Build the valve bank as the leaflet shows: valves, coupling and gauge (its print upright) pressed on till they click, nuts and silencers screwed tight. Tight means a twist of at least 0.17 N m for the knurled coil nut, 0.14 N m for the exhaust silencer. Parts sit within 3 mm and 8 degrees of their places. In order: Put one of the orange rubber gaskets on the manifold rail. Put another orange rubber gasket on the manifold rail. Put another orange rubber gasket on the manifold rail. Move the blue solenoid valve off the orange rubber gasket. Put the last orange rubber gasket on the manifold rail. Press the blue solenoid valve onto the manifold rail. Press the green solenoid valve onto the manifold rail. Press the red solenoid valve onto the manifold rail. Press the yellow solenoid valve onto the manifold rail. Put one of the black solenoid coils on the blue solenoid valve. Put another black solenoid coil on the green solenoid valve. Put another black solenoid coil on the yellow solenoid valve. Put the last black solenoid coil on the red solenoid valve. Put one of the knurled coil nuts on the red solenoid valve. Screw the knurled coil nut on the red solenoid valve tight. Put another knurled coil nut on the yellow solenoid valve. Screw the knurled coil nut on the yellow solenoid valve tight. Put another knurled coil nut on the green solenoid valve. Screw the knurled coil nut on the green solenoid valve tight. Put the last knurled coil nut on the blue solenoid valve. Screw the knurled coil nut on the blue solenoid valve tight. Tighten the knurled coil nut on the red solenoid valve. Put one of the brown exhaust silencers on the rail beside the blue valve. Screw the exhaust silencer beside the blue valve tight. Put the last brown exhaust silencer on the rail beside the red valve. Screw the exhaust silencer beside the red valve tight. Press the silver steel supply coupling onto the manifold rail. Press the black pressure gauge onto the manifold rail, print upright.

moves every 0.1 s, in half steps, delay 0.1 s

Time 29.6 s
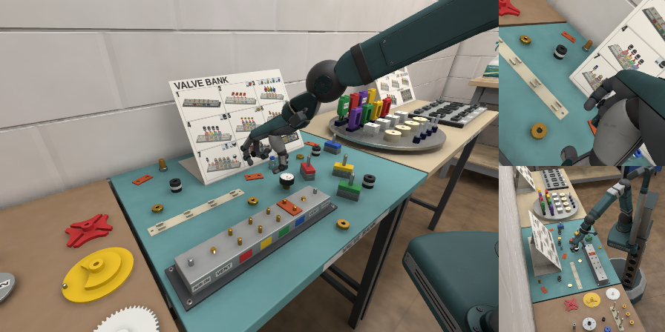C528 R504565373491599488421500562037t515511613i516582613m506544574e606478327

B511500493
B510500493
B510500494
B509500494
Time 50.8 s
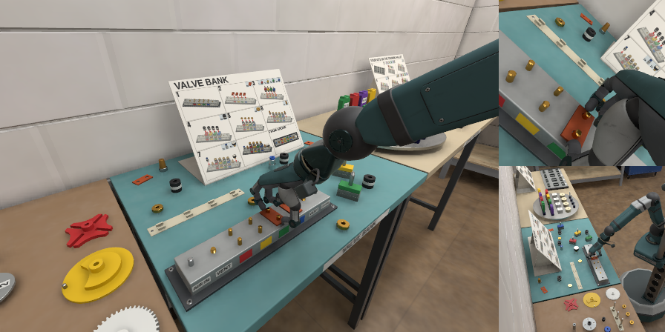C528 R508578343496600496433500574029t516517607i516578608m506544566e588483273

R500494500t500498500i500502502
R500492500t499495503i499504505
R500488500t499495505i499504505
R502484500m500500504
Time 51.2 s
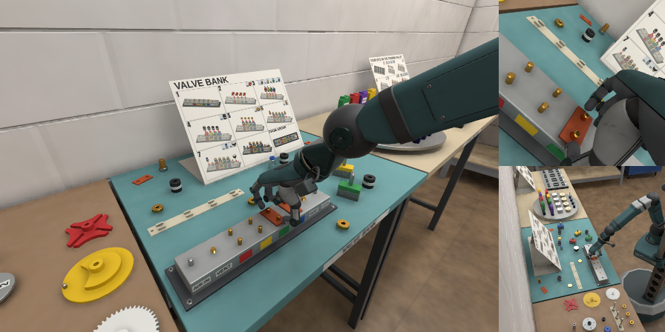C528 R508577343496600496433500574034t516514609i515581611m506544566e589483273

R506472501t500498503m500500506
R517460505500502500500m500500506
R543456511500508500500
R571460518500514500500m500500502
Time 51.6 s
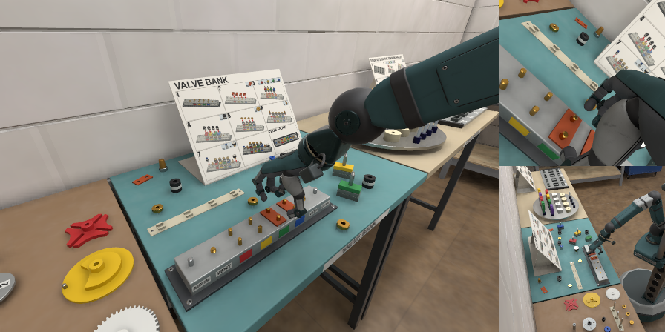C528 R512569344495600496435500576037t515511613i515582613m506544573e593481270

R588472522500516500500
R597482525500518500500
R601492524500520498500
R603496523500520498500
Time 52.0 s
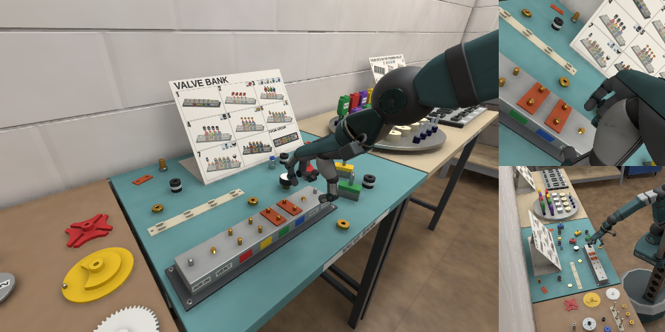C528 R530565348495600496445500583037t515511613i515582613m506544574e602478264

R604498519500520498500
R601500512500520500500
R589500506500518500500
R570500504500514498500
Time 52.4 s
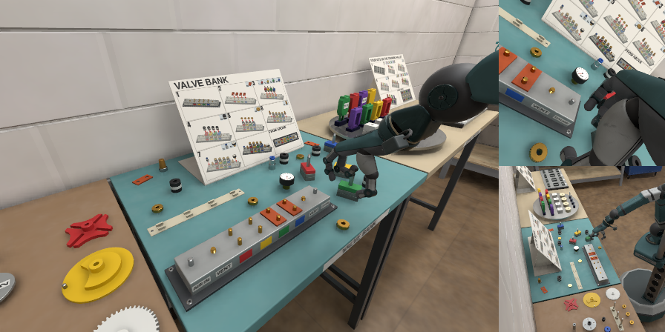C528 R549565350494600497457500590037t515511613i515582613m506544574e609476258

R542500504500508498500
R519500502
R507500503
hold
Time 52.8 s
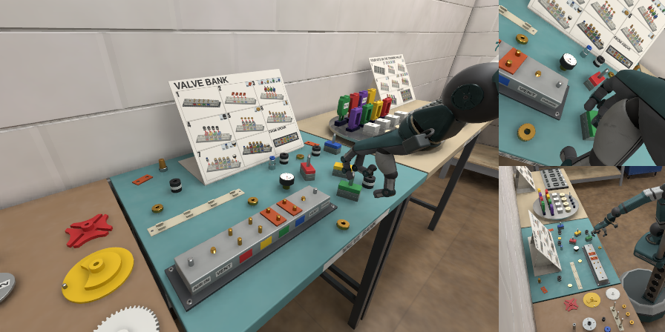C528 R554565350494600497460500592037t515511613i515582613m506544574e610476256

hold
hold
B500500502
B500500507
B500500516
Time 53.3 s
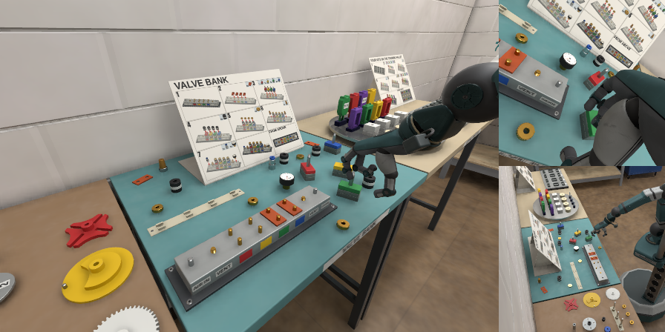C528 R554565350494600497460500592037t515511613i515582613m506544574e610476256

B500500525
B500500534
B500500542
R498500498 B500500550
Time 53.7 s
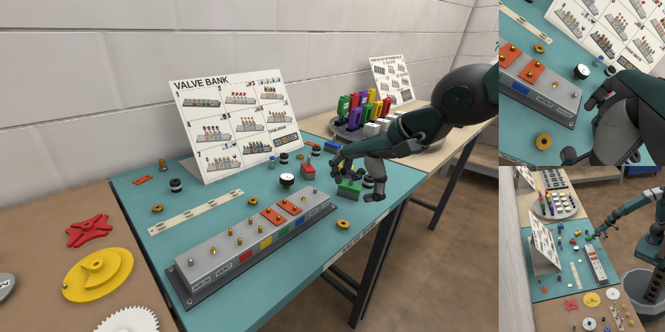C528 R544565345495600497451500587037t515511613i515582613m506544574e608476256

B500500556
B500500563
B500500569
B500500575
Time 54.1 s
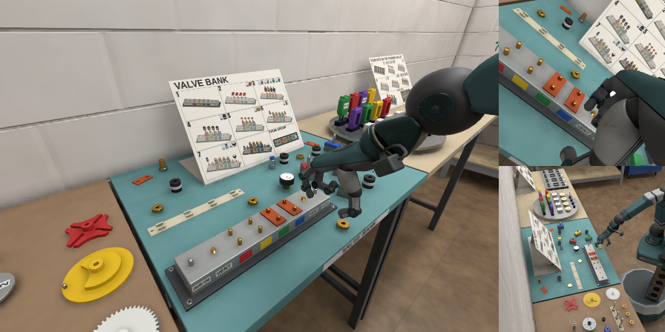C528 R525565331495600496437500578037t515511613i515582613m506544574e605476256

B500500579
B500500582
B500500585
R500500498 B500500587
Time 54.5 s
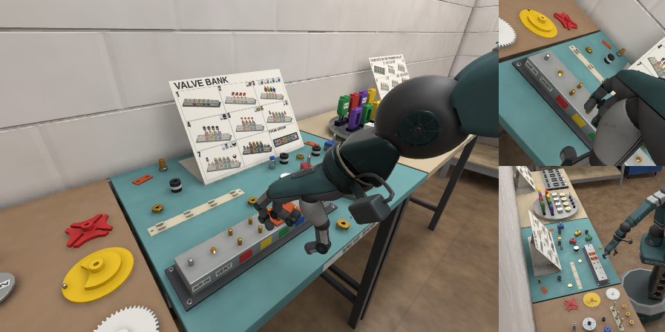C528 R505565309496600495421500561037t515511613i515582613m506544574e600476254

B500500588
B500500589
B500500588
B500500586
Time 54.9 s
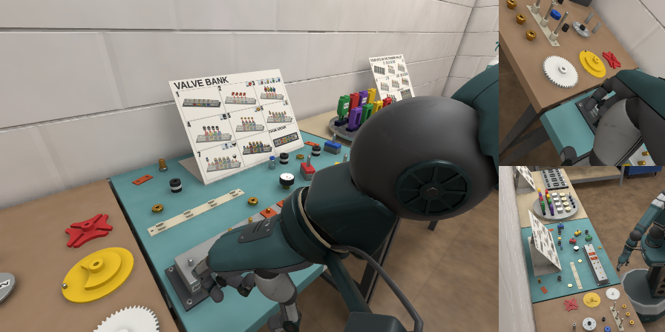C528 R492565284498600494409500542037t515511613i515582613m506544574e597476252

B500500584
B500500579
B500500576
B500500570
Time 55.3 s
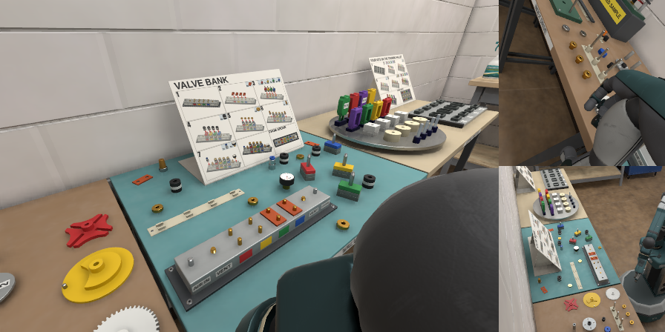C528 R483565252499600494402500517037t515511613i515582613m506544574e592476247

B500500565
R500500500 B500500559
B501500552
B501500544
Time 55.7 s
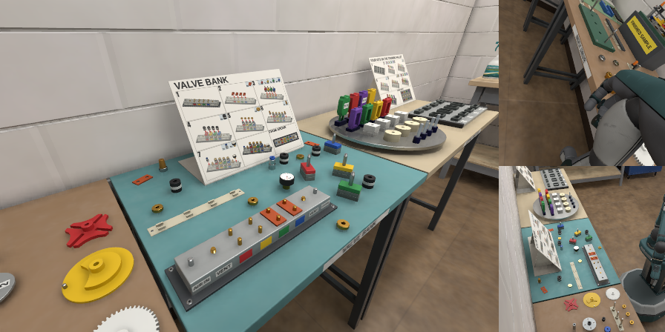C528 R482565230500600494400500500037t515511613i515582613m506544574e590476244

R500500502 B500500536
B499500528
R500498500 B500500519
B500500510
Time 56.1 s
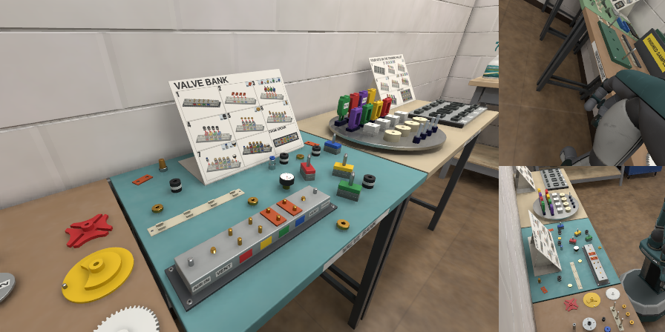C528 R483565219501600494400500492037t515511613i515582613m506544574e590476242

R498500502 B504500504
B514500500
B529500499
B543500499
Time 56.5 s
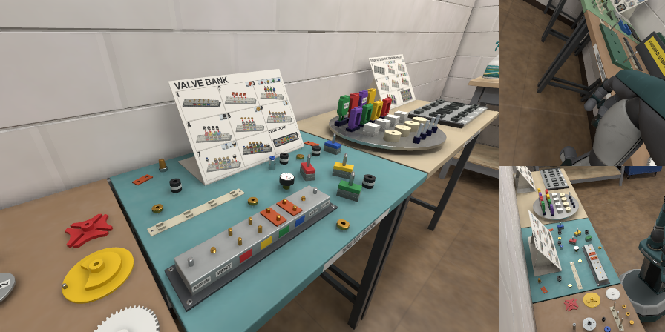C528 R478565222501600494400500491037t515511613i515582613m506544574e585476245

B554500500
B560500500
B562500500
B558500500
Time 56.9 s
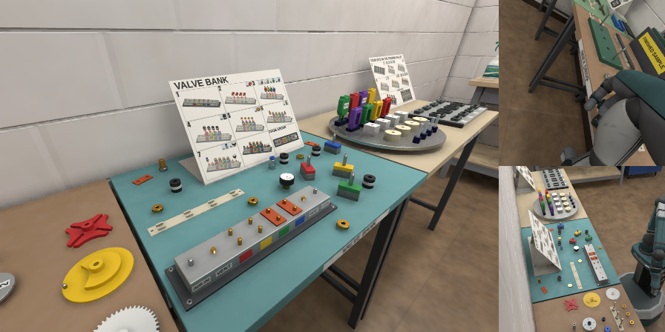C528 R459565236501600494400500491037t515511613i515582613m506544574e566476259

B551500500
B538500500
B524500500
hold
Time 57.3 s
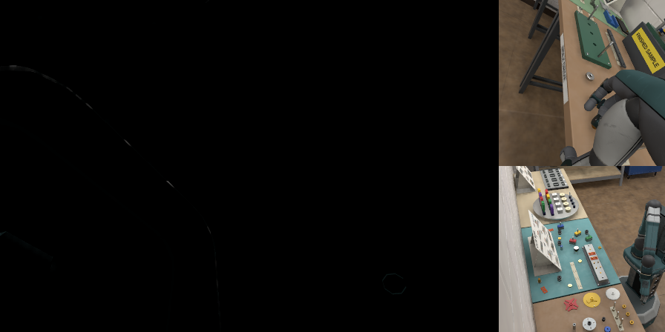C528 R445565245501600494400501491037t515511613i515582613m506544574e552476268

hold
hold
hold
R496470503t500503497i501497495
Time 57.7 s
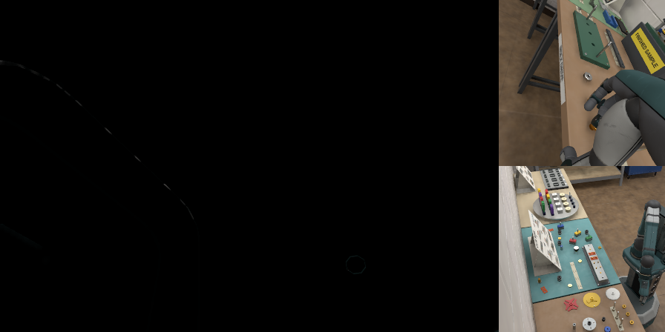C528 R445565245501600494400500491037t515511613i515582613m506544574e552476268

R494440509500502500500t501506494i501495494
R477424529502506500500i501495496
R458432552502510500500t500503497i500496499
R441452570504512501500t500504499i500496500
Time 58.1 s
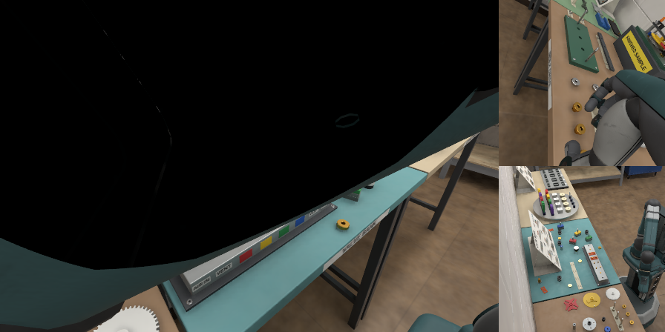C528 R441552251501600495400500495028t516517607i516576608m506544574e553476269

R435472581504514501500t500502499i500498499
R435488589504514501500t500504499i500497499m500500497
R436496595504514501500t500500499i500499500m500500501
R443500600504514501500t500502500i500497500m500500499
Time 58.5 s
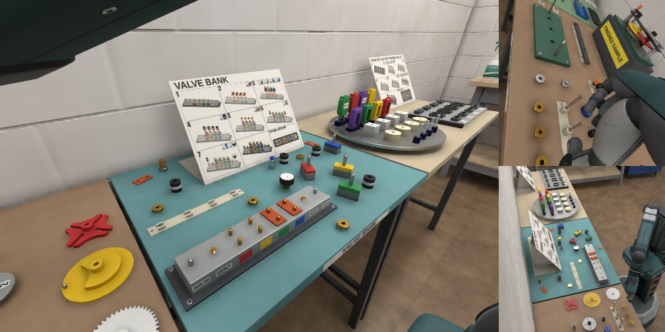C528 R428548267500600497400500505023t516520606i517573607m506544573e543477270

R448500603504514501500t501500500i500501500m500500502
R453500606504514501500t500501500i500499500m499500500
R457502609504514501500i500501500m500500501
R462502610504514501500
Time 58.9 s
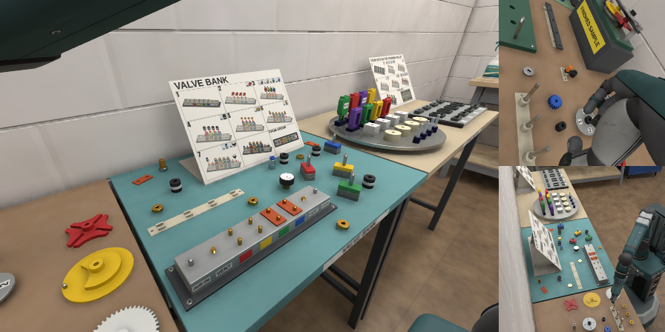C528 R419548285500600500401500514022t516521606i517572607m506544574e535479273

R466500611504514501500
R472500612504514501500
R477500613504512499500
R481500612504512499500
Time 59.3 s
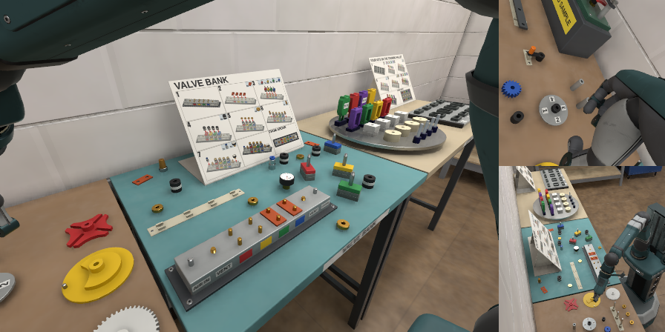C528 R412548307501600502403500523022t516521606i517573607m506544574e526483278

R485500613504512499500
R489500615504512501500
R493500614504512501500
R497500615504512501500
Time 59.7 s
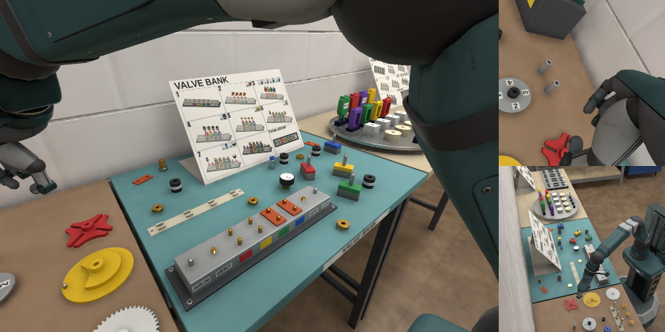C528 R408548332502600505406500533022t516521606i517573607m506544574e517489288

R501500614504512499500
R505500613504512499500
R509500613504512499500
R515500611504512499500
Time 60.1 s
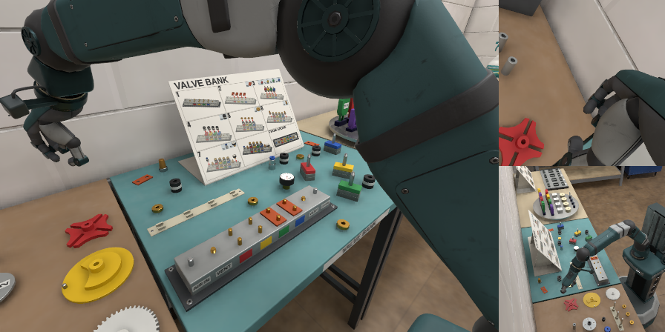C528 R409548355503600507409500541022t516521606i517573607m506544574e512496298

R519502612504512499500
R523508610504512499500
R525518609504512499500
R524534603504510499500
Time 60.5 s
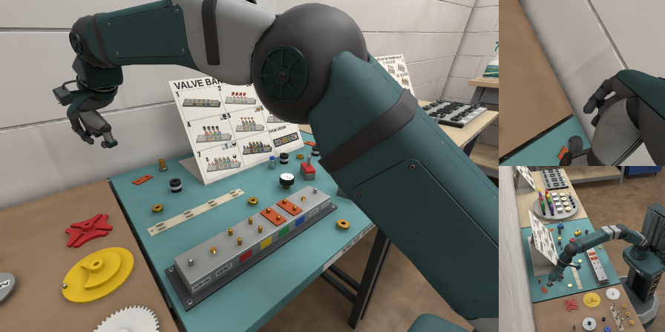C528 R412549374505600509412500548022t516521606i517573607m506544574e509503306

R520550598504510499500
R515570583502508500500
R510584565502506500500
R503594544
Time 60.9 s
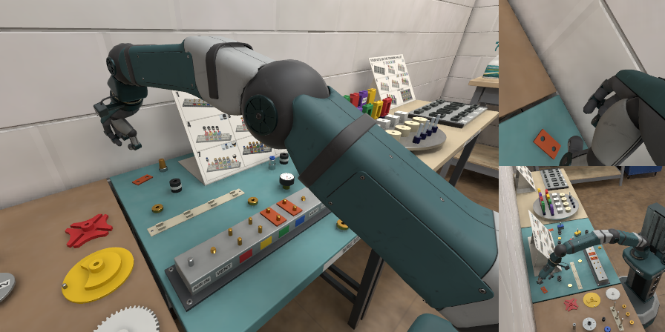C528 R416561392506599509415500553022t516521606i517573607m506544574e506514316

R498594529
R497578517
R498556509500500500500
R498530502
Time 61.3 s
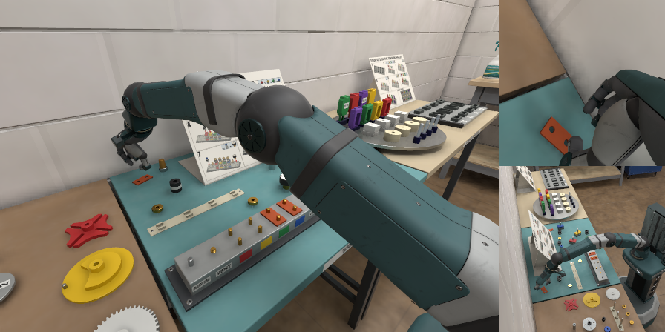C528 R416578398507599510416500554022t516521606i517573607m506544574e504521320

R500516500
R500506500
hold
hold
hold
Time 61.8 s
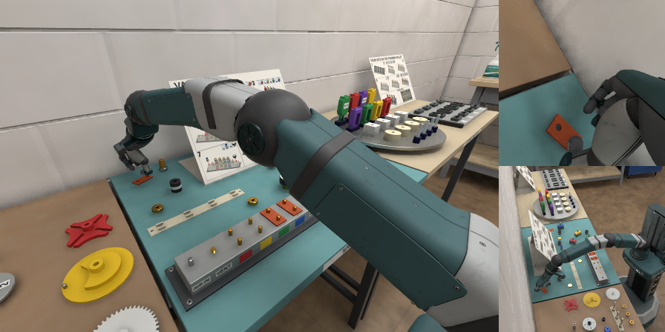C528 R415581398507599510416500554022t516521606i517573607m506544574e504522321

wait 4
R504510497
R507522494
R507528496
R504528501
R502524502500502500500
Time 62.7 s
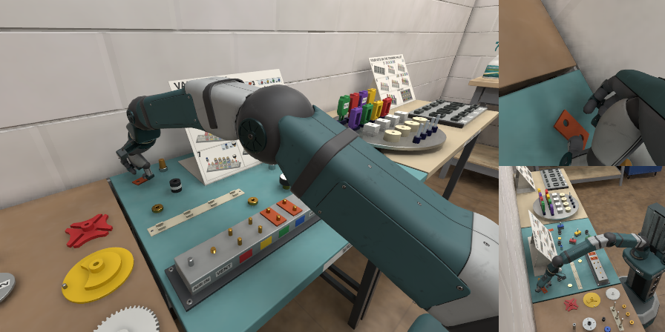C528 R416584397507599510416500554022t516521606i517573607m506544574e504521320

R502518502
R502510500
R500506500500500500500
hold
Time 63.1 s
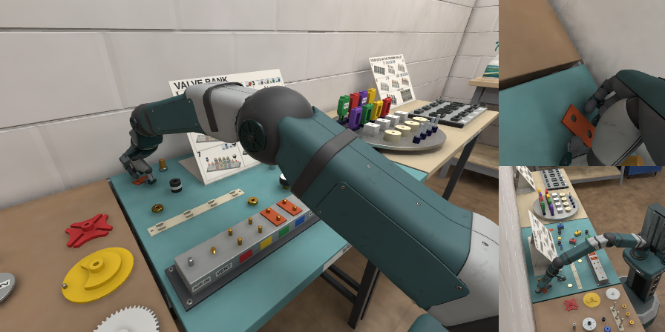C528 R417588398506599510416500555022t516521606i517573607m506544574e504521321

Ri500501501
Rt501505500i500496501
R502502500
hold
Ri501496501
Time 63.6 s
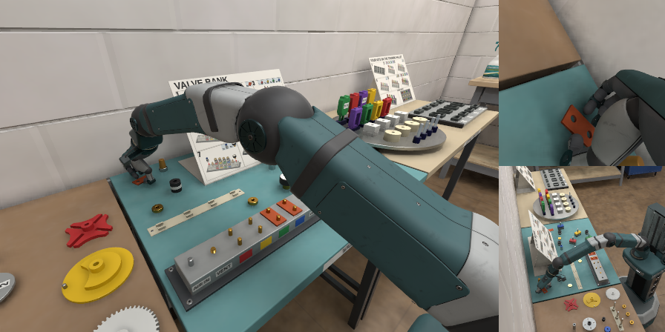C528 R417588398506599510416500555017t517525606i517569607m506544574e504521321

Ri500496501
Rt500502501i500496501
Rt500503500i500496500
Rt500499500i500500501
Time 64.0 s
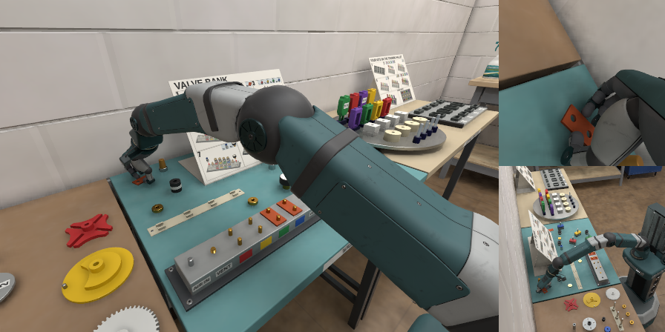C528 R417588398506599510416500555013t517527607i517566608m506544574e504521321

Rt500501499i500498499m500500499
Rm500500497
Rt501503499i501497499
R500502500498502500500m500500497
R500502502493512506500m500500497
R500500502486524509500t500502499m500500497
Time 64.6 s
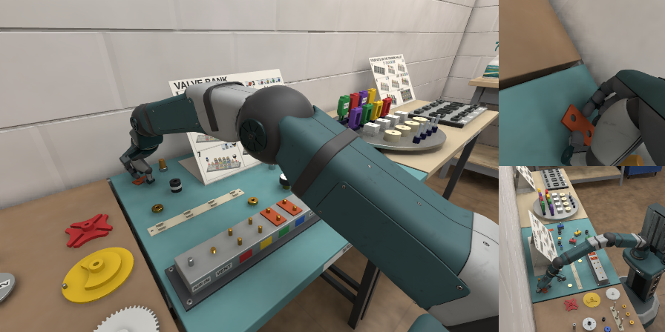C528 R417588398506599510417500555013t517527606i518566607m506544571e504521321

R500500502482530514500i500497499m500500497
R500502502483530516500
R502502502485530515500
R502502502485530515500
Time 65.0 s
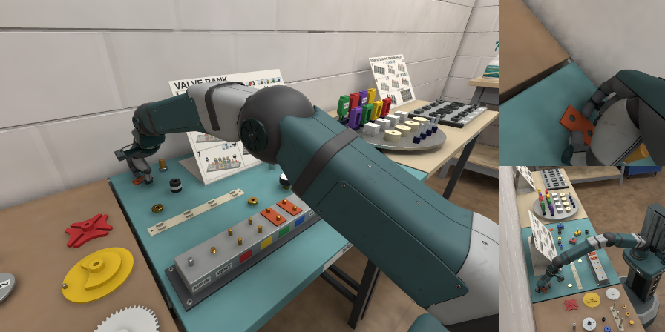C528 R417588397497600498430500572013t517527606i518566607m506544567e505521321

R502502502485530517500
R504502501486530519500
R504502501488530521500
R504502501488530521500
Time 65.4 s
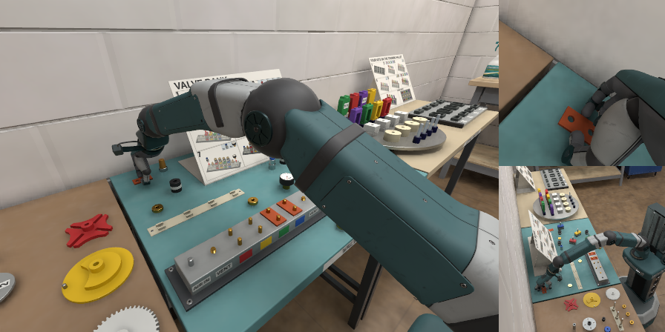C528 R417588397483598490447500585013t517527606i518566607m506544567e507517320

R502502502488528523500
R502502502490528522500t500501499
R504504501491528524500
R504504499491526526500
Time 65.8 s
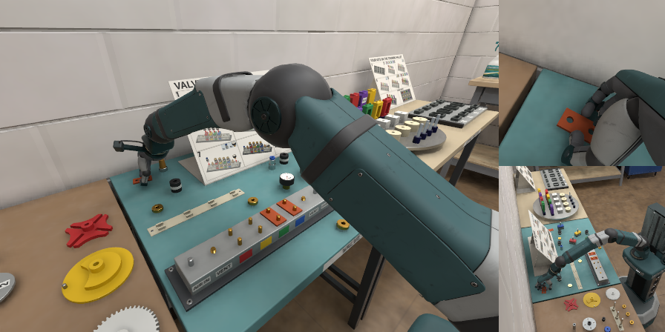C528 R416587397468594488463499593013t517527606i518566607m506544567e508515319

R504504499491526526500
R502504500494524528500
R504504499494522530500
R504504499496520529500
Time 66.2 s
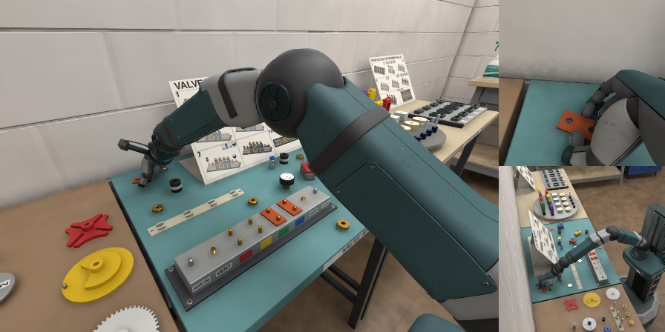C528 R416587397448585490481500598013t517527606i518566607m506544567e511511318

R502504500498512519500
hold
hold
R498502500500500500500t500501500
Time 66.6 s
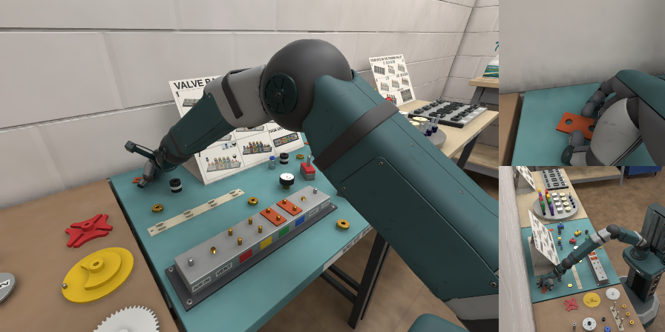C528 R416587397436577494490499600013t517527606i518566607m506544567e512509317

Ri500499500
R498500500t500499500i500501500
Rt500496500i500503500
Rt499494500i499506500
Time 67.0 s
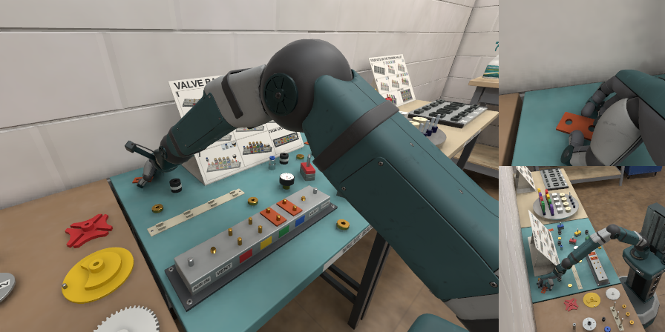C528 R416587397436577494491500600013t517527606i518567607m506544567e512509317

R500500500t498486506i498515507m500500503
Rt498482510i498512507m500500505
Rt498482509i499510506m500500505
Rt496486505i498511505m500500504
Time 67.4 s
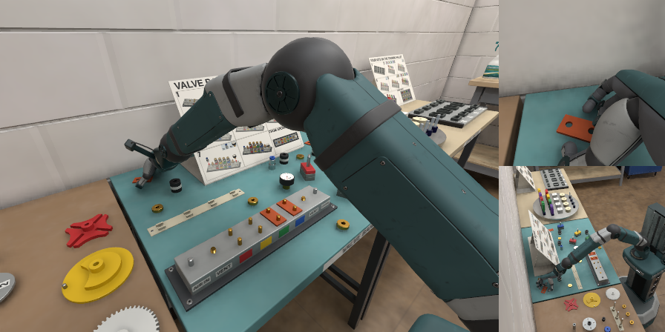C528 R416586397436576495491499600036t519511614i516579614m506543571e512509317

Rt495488503i499509504
Rt493492501i499508502
R498514500i498506501m500500501
R498512500t493498499
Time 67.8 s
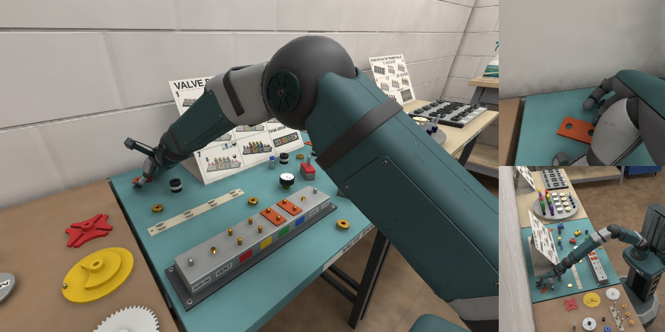C528 R416585397435576495491499600046t518503617i516585617m506543574e512508317

R500506500t493500499
R500502500t493501499
R500500500503494493500t494503499i499501500
R500500500510488490500t495504499
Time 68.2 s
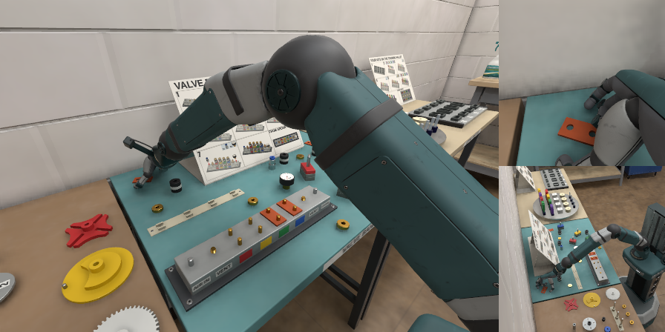C528 R416585397436577494490500600048t514503616i514589617m506543574e512508317

R500500500515484485500t497505499i501496499
R500500498517480482500i501496499
R498500498520476479500t498504500
R498500498520476477500t499503500
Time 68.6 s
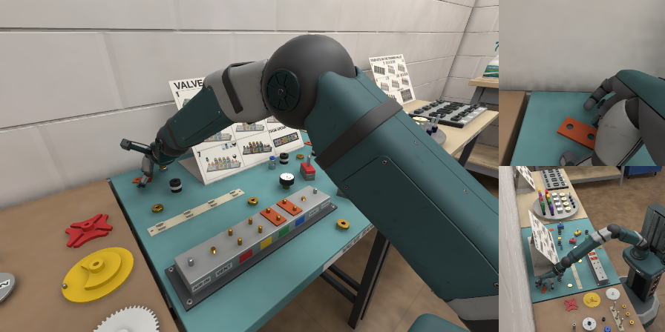C528 R416584397445584495478492597041t513508615i515585616m506543574e512508316

R498500498520476477500
R498500498520476479500i500499500
R497498496522474479500t499500500
R497498496520474479500t500499500
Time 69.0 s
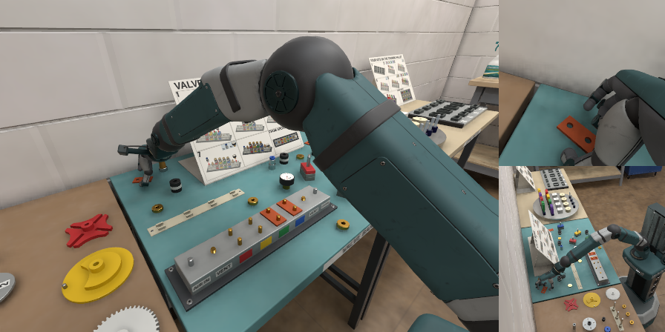C528 R416583397459591499461483590038t513511615i515584616m506543574e511508316

R499498496520474479500
R499498496520476479500t501499500
R497496496520476479500
R495496497520476479500t501499500
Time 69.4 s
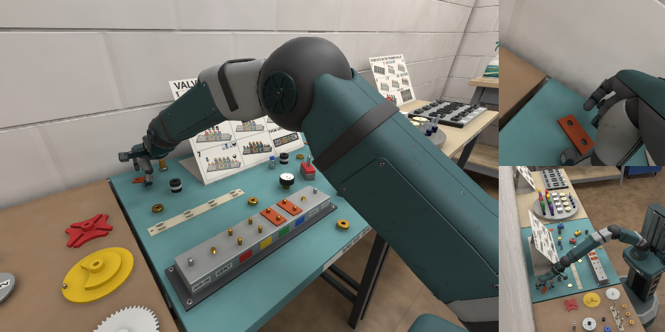C528 R417583396474596508440478577039t514510615i515584616m506543574e511509316

R497496495518476480500
R499496494518476480500
R499494494521476481500t501500500
R497496496521474481500
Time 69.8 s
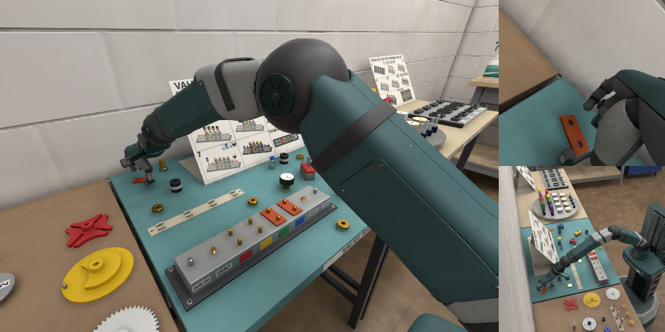C528 R417582396486597518425478562039t515510615i515584616m506543574e510509315

R497496496519474482500
R499498496518476480500
R499498494519476482500
R499498494519474482500
